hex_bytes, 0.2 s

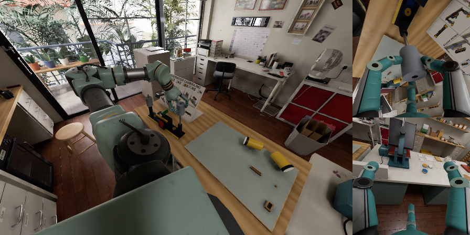R 446 393 -482, 83 29 47, 41 25 -88, 142, tips 0 -82 147, 71 41 147, -71 41 147. L 22 411 561, 41 91 12, -29 1 96, 47, tips 0 31 146, 26 -15 146, -28 -15 145. Base. Head 66 41. Camera 672, 0 66 75, 100 0 0

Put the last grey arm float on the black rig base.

8007FF7FC800800800000800800800800800800800800800814801827800800800C74800800800800800800800800800800800800800800
